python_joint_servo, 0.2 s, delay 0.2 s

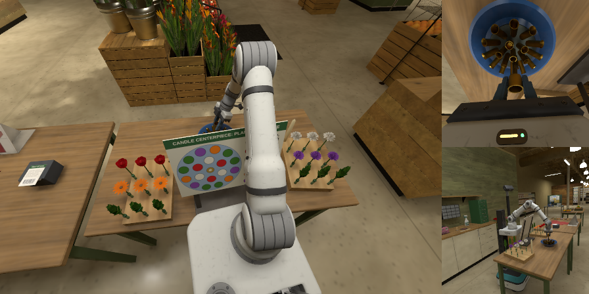R joints 9 50 91 31 53 -132, 628 5 144, -8 42 -90, -98 -19 0, 29. Torso joints 608. Base. Head -14 54. Camera -5 133 830, 57 -14 -81, -24 -97 0
arm.servo_j([0.151, 0.865, 1.591, 0.538, 0.917, -2.298])
arm.gripper.move(0.029)
torso.move(0.608)
base.move(0.000, 0.000, 0.000)
head.move(-0.239, 0.940)

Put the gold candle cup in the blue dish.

arm.servo_j([0.150, 0.871, 1.592, 0.545, 0.908, -2.296])
arm.gripper.move(0.023)
